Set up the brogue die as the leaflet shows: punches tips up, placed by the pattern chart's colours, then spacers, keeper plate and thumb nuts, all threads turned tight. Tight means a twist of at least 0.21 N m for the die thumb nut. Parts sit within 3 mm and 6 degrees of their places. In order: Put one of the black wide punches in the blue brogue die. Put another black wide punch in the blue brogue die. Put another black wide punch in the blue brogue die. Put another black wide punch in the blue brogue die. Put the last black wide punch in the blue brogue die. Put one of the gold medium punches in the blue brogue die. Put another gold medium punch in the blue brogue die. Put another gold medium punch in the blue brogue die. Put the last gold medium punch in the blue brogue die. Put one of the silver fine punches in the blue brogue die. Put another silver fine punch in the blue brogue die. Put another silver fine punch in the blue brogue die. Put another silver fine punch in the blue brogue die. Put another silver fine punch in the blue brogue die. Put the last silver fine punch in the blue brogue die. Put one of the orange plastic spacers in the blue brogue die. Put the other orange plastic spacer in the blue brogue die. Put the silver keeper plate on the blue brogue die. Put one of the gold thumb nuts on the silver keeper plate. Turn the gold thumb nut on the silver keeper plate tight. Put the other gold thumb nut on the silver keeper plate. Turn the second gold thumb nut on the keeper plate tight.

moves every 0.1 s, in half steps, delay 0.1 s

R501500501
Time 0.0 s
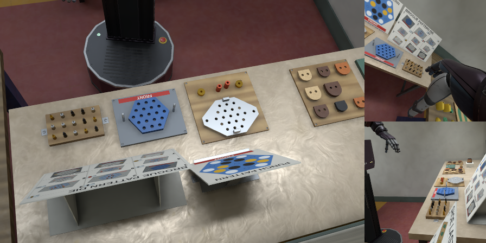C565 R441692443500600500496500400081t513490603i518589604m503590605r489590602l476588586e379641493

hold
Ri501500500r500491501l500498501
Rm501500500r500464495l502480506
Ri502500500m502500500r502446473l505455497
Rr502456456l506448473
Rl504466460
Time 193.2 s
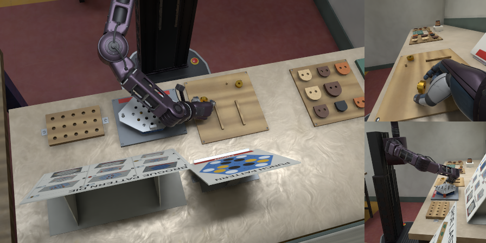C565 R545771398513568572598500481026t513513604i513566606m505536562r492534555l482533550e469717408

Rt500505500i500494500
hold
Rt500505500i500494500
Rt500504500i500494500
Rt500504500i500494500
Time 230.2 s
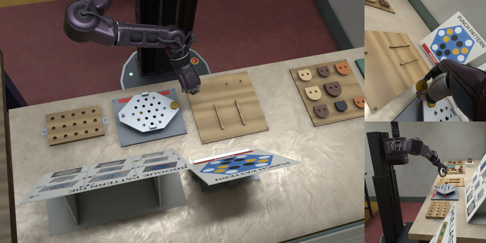C565 R527752396501600500559500420012t513522604i512556605m505538553r492536547l482535543e448689409

R389500457499516501500
R387498455500516500500
R390498455500514500500
R395498457499514501500
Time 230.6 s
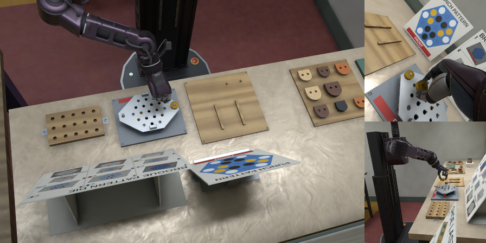C565 R505752387500600500550500413012t512522604i512556605m505538553r492536547l482535543e429689423

R403500459500512503500
R416500466501510501500
R430502472500506500500
R443508478499504501500
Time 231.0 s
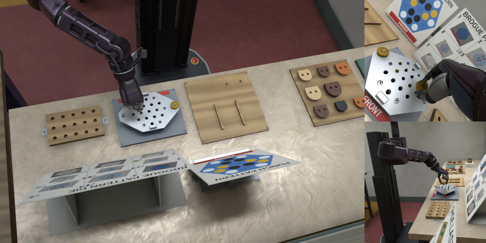C565 R485752379500600501543501410012t512522604i512556605m505538553r492536547l482535543e419689434

R462516485499502501500
R480520492
R493514496
hold
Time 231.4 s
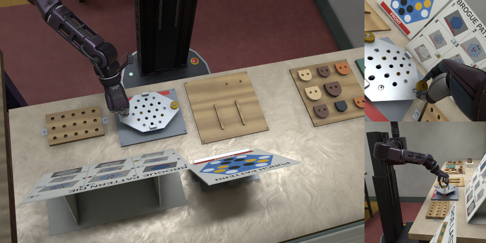C565 R476755376500600500541500409012t512522604i512556605m505538553r492536547l482535543e417690438

hold
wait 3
R504498501
hold
hold
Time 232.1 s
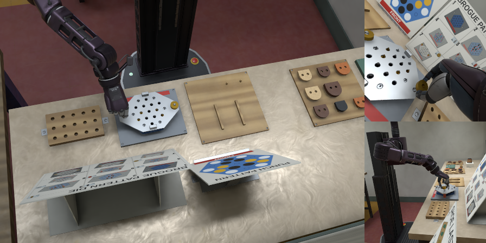C565 R476756376500600500541500409012t512522604i512556605m505538553r492536547l482535543e417690438

hold
R501502501
R501506501
R500508500
R500508500e500496497
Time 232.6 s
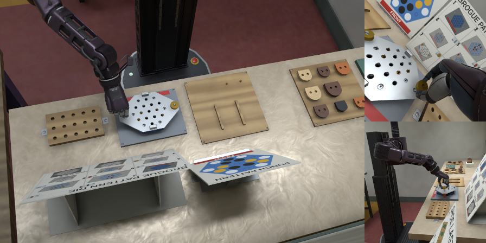C565 R476756376500600500541500409012t512522604i512556605m505538553r492536547l482535543e417690438

R501510501e499494496
R501510501
R501510501
R501508501
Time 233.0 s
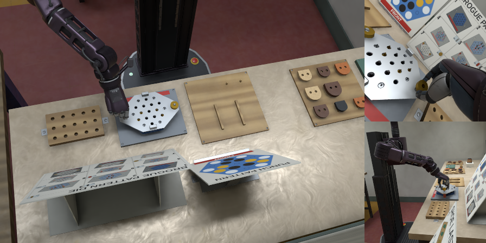C565 R476758375500600500541500409012t512522604i512556605m505538553r492536547l482535543e418690437

R501510501
R501510501
R501508501
hold
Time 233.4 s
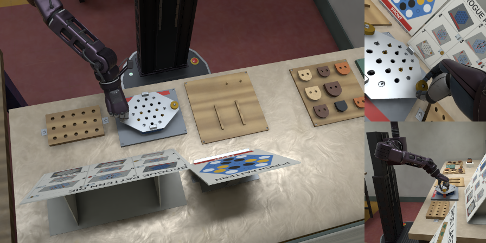C565 R476760375500600500541500409012t512522604i512556605m505538553r492536547l482535543e418690436

R501498501
hold
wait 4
R501500501500510500500
R501502501500522500500
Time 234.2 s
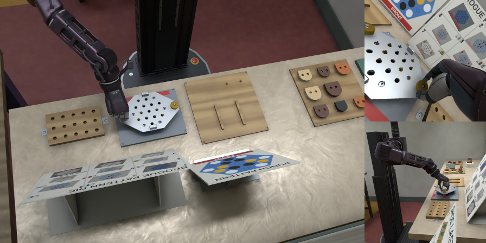C565 R476760375500600500541500409012t512522604i512556605m505538553r492536547l482535543e418690436

R501502501500544500500
R501500501500558500500
R501500501500544500500
R501500501500520500500
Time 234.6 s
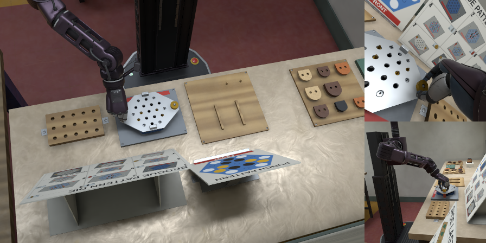C565 R476760375500600500516500401012t512522604i512556605m505538553r492536547l482535543e420691434

R501500501
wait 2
Rt502517496i503484496m500500501r500501500
Rt501507499i501496500m500497509
Rt501492502i502513503m499505534r500500502l500500501
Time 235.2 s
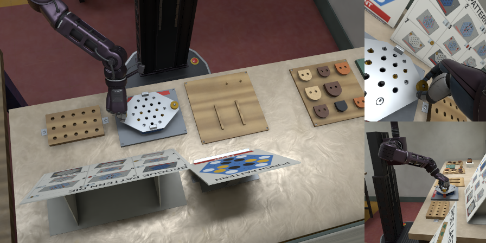C565 R476760375500600500508500400012t511522604i513556605m505538553r492536547l482535543e421691433

Rt500478501i503525501m498532549r500499503l501499503
Rt500472499i504524499m500552542r500497506l501498506
Rt501477498i505519497m501547520r500498506l500499503
Rt501485497i504512497m501539508l501498503
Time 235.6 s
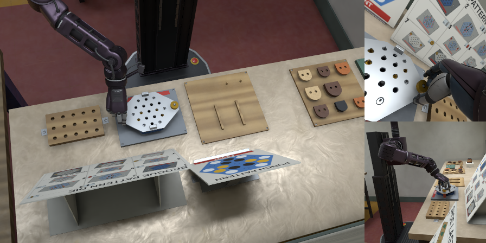C565 R476760375500600500508500400048t512504606i516577607m504552597r492535550l482534545e421691433

Ri503507498r500501503l500499502
Rr500500502
Rm500501500
Rt500516501i500488501m500487500l500500501
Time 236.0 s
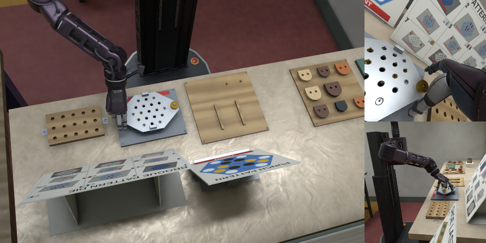C565 R476761375500600500508500400081t512490603i520589604m505590605r492534555l482532549e421691433

Ri500486501
Rt500514501i500487500m500488500
Rt500511500i500490500m500488501
Rt500512500i500489500m500488500
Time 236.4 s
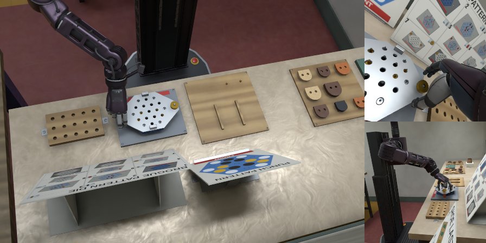C565 R476761375500600500508500400059t513505605i520575605m505578605r492534556l482532550e421691433

Rt500506500i500489500m500488500
Rt500504500i500496500m500495500
Rt500503500i500497500m500495500
Rt500504499i500498499m500499499r500500499
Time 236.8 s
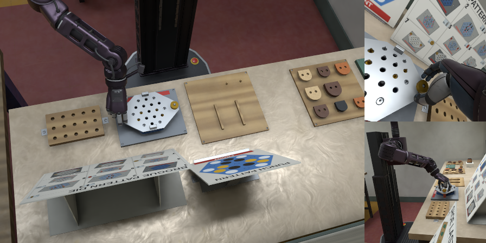C565 R476760375500600500508500400038t513514605i520564605m505565605r492534556l482532550e421691433

R501500501t500502500i500498500m500497500r499500500
Rt500505499i500496499m500497499r500500499
Rt500499500i500501500m500501500r500501500
R502498507t500499500i500501500m500500501
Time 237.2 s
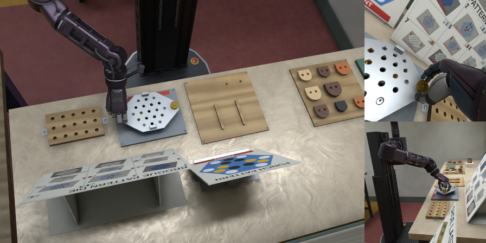C565 R476761375500600500508500400030t513518604i520561605m505562605r492534555l482532550e421691433

R500498520m500501501
R485498527
R460500528r500499500
R459500499i500496500m500497499
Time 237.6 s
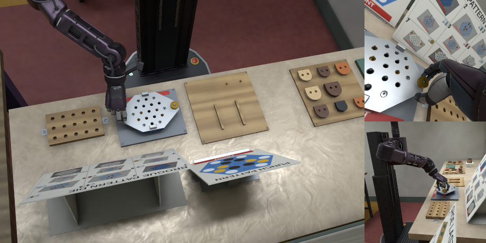C565 R474760378500600500508500400037t512517604i521568606m505565606r492534555l482532550e419691435

R484500451i498490499
R519498437i499491499
R542500468i500498500
R550500500i500501500e523494467
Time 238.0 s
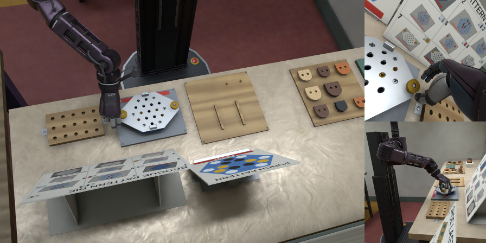C565 R472760371500600501508501400033t512516604i520560605m505562605r492533555l482532550e420691434

R554498502
R551498516t509504501i500501500
R539500554t511510500
R504500565t506508500
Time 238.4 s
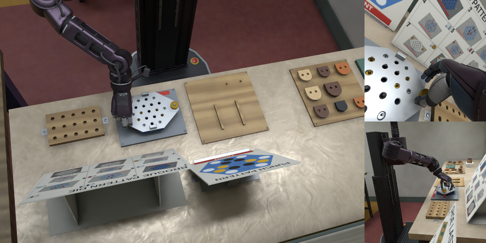C565 R481760374500600500508500400036t511513605i520562605m505562605r492533555l482532550e424691428

R465498533t501502500
R439500503t499499500
R426502501
R443502490m498491498
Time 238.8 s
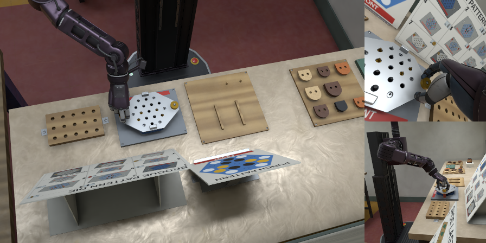C565 R476760379500600500509500400038t514517604i521566605m507569606r492533555l482532550e420691434

R478502451t499500500m499493499
R517500439i498491499m500499500
R543498469i500498500
R551498499
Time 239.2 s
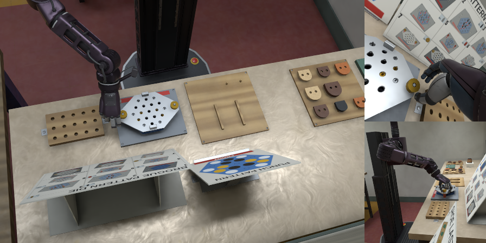C565 R472761371500600501508500400032t512516604i520561605m505561605r492533555l482532550e420691434

R555498500i500501500e528494463
R550498515t509504500i500501500
R535498553t511510500
R503500566t506508500
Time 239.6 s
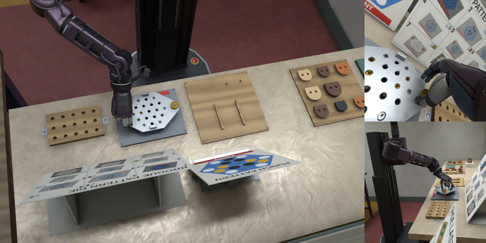C565 R481761374500600500508500400035t511514604i520562605m505562605r492533555l482532550e424691428

R465498533t501502500
R442500503t498499500
R428502500
R442502488m498490498
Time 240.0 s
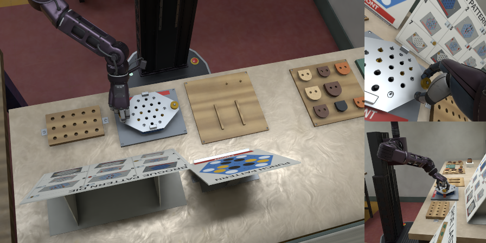C565 R476760379500600500509500400038t514517604i521566605m507570606r492533555l482532550e420692434

R475502451i498492499m498492498
R517498439i498491500m499498500
R543498469i499498500m500501500
R549500498
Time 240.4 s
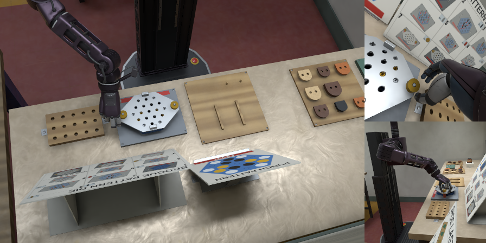C565 R472761371500600501508501400032t512516604i520561605m505561605r492533555l482532550e420692434

R554498499i500501500m500501500e528492463
R550498515t509505501e522496474
R536498554t510510501e496500504
R503500566
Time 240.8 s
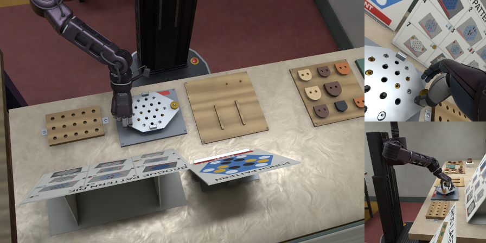C565 R481761374500600500508500400036t512514605i519562605m505562605r492533555l482532550e424691428

R464500532t500502500
R441500501t498499500
R426502501
R443502490m498491499
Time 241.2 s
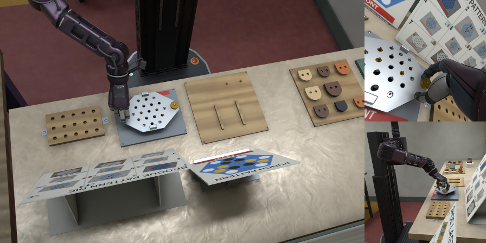C565 R476761379500600500509500400038t513517605i521566606m506569606r492533555l482532550e420692434

R478502451i498491500m499493499
R517498439i499491499m500499500
R543498469i500498500
R550498500
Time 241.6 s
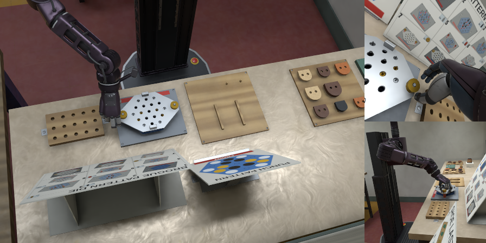C565 R472761371500600501508501400032t512516605i520561605m505561605r492533555l482532550e420691434

R554498499t504501500i500502500
R550498515t509504500
R536498554t511509500e499498501
R503500566t506508499
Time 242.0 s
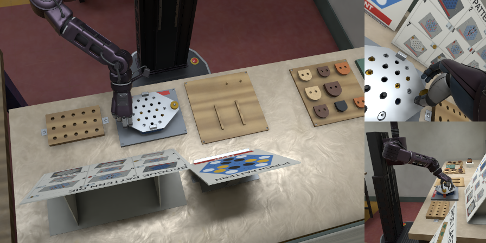C565 R481761374500600500508500400036t512514605i520562605m505562605r492533555l482532550e424692428

R465498530t500502500
R441500501t498500500
R426502501
R443502490m498491498
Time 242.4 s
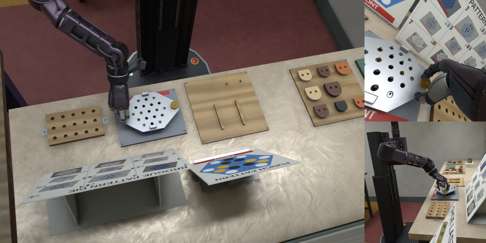C565 R476761379500600500509500400038t514517604i521566605m507569606r492533555l482532550e420692434

R478502451t499499500i498491500m499493499
R519498437i499491499m500499500
R542498468i500498500
R551500499
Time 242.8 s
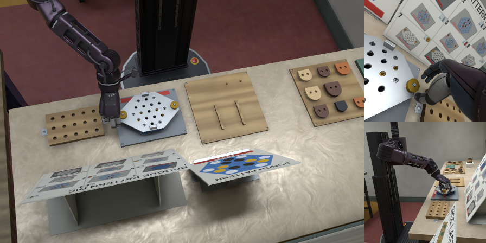C565 R472761371500600500508500400032t512516604i520561605m505561605r492533555l482532550e420691434

R554498502
R550498515t509504501i500501500
R536498554t511509501e497498503
R503502566t506508500
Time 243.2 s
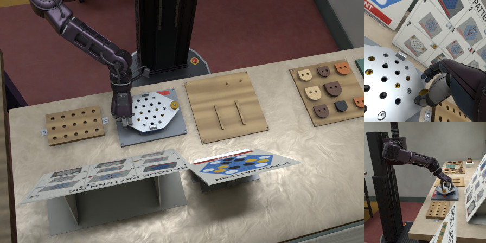C565 R481761374500600500508500400036t512513605i520562605m505562605r492533555l482532550e424692428

R465498533t501502500
R442500503t498500500
R426502501
R442502488m498490498
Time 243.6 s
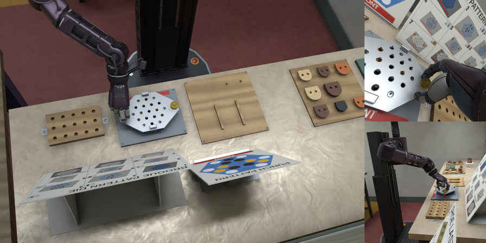C565 R476761379500600500509500400038t514517605i521566606m507570606r492533555l482532550e420692434

R475502451i498491500m498492499
R517498439i498491500m499498500
R543500469i500498500m500501501
R551500499m501502500
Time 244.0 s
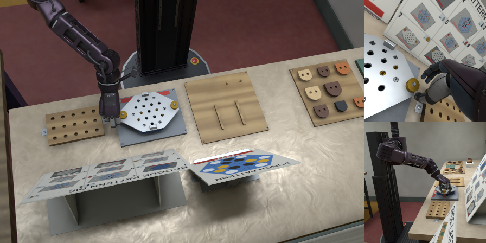C565 R472761371500600501508501400032t512517605i520561606m505560605r492533555l482532550e420691434

R554498499t504501500i500501500
R550498515t509504500i500501500e521494473
R536498554t511509500e497496503
R517500572t505507499
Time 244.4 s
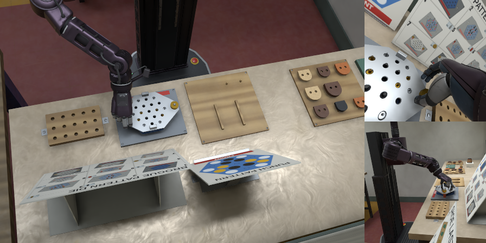C565 R481761374500600500508500400036t512514605i520562606m506562605r492533555l482532550e424691428

R504498548t500502500
R500498517t498500500
Rt498499500
hold
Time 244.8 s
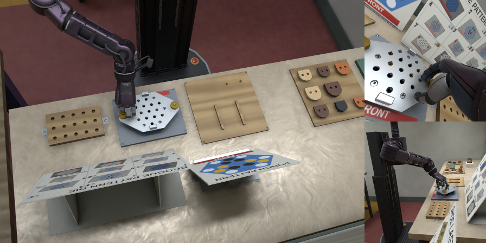C565 R482761382500600500508500400032t513517604i520562606m506562605r492533555l482532550e422692431

hold
hold
R499500501
hold
hold
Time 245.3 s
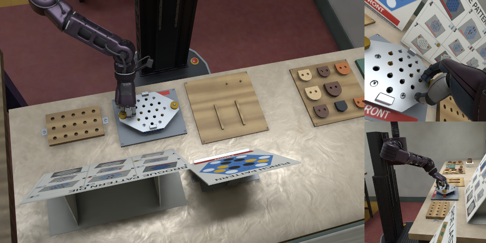C565 R482761382500600500508500400033t513517604i520562606m506562605r492533555l482532550e422692431

hold
R476500491
R450500483
R432500490m499500500
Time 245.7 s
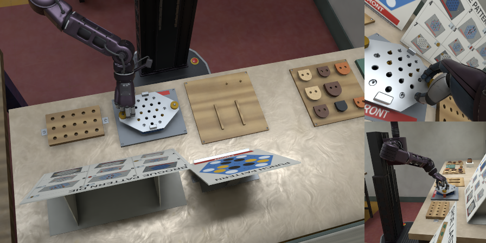C565 R481761381500600500508500400033t513517604i520562606m506562605r492533555l482532550e421692432

R421502496
R453502471m497490498
R497500439i497490499m499496499
R534498450
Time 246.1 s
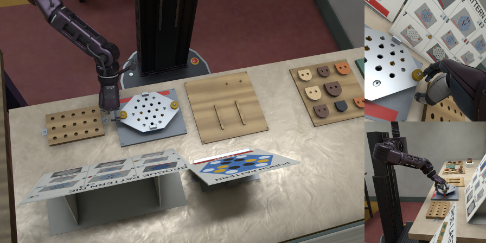C565 R469762378500600500508500400034t513517604i520565606m506563605r492533555l482532550e417692439

R548500488i500499500m500500501
R550498503
R554498502e529498464
R546498533t509505501e511498486
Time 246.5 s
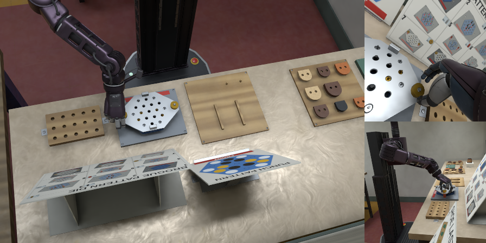C565 R476762372500600501508501400037t505512604i520562605m505562605r492533555l482532550e422692431

R527498567t511510501e488500516
R484500554t504505500
R451498514t500501500
R432502498t498499500
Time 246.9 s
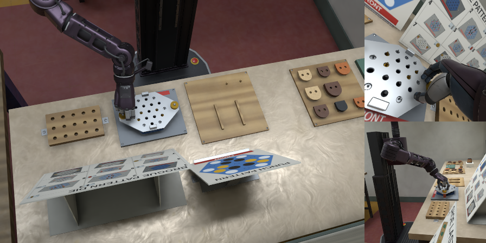C565 R481761380500600500508500400033t515517605i520562605m506564606r492533555l482532550e422692431

R425502500m497494498
R449504470m495488498
R482502435i495491499m498489497
R527498449i498494499m500498499
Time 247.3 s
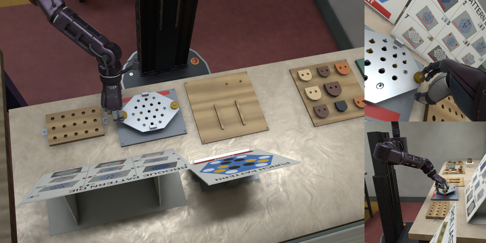C565 R470762378500600500508500400036t513517605i522567606m505563605r492533555l482532550e417692438

R551498488i499499500m501502500
R555498503
R552498500i500501500
R540498513t512501501
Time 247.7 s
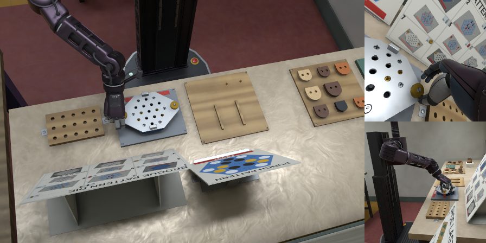C565 R475762372499600500507501400033t501516603i520562605m506562605r492533555l482532550e422692431

R522496532t518504502
R498496531t522507502
R472502515500496500500t510505500
R472504503500462500500t501501500
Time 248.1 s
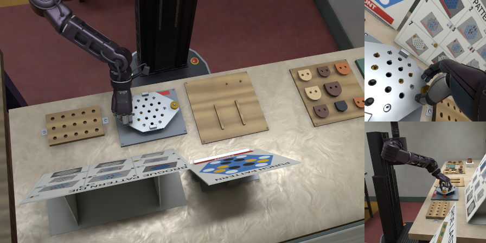C565 R479761376500600500508500400033t513516604i520562605m506562605r492533555l482532550e422692431

R486502503501426501500t498499500e475488532
R497498503500414500500e485486519
R501496501499420499500t498499500
R503498500499428499500
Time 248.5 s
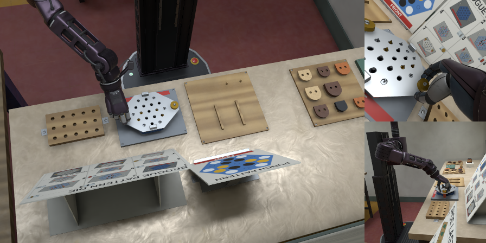C565 R475762376499600501545501411032t514517604i520562605m506562605r492533555l482532550e418691436

R501498499499448499500
R503498500499472499500
hold
hold
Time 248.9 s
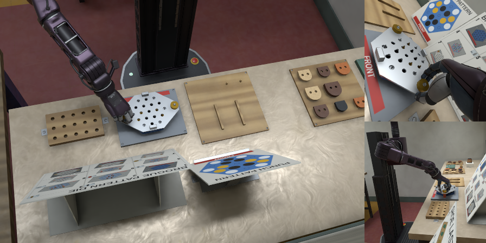C565 R475762376500600500574500433033t513517604i520562605m506562605r492533555l482532550e418690436

hold
Rt500505500i500496500m500496500
hold
Ri500496500m500496500
Rt500504500i500496500m500496500
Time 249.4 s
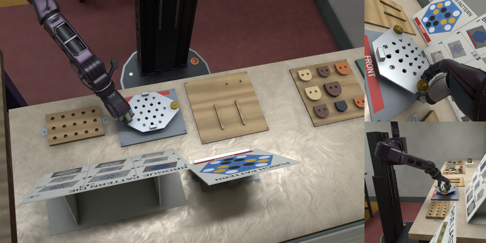C565 R475762376500600500575500434027t513520604i520560605m506559605r492533555l482532550e418690436

Rt500504500i500496500m500501500
Rt500499500i500498500m500501500
R501500501t500509497i499496499m499495498r500500499l500501499
Rt501518494i499492498m499490497r500500498l501500498
R501500501501502501500t501514496i499494498m500493498r500500497
R501498501501512501500t501515496i499492498m500493498l501500498
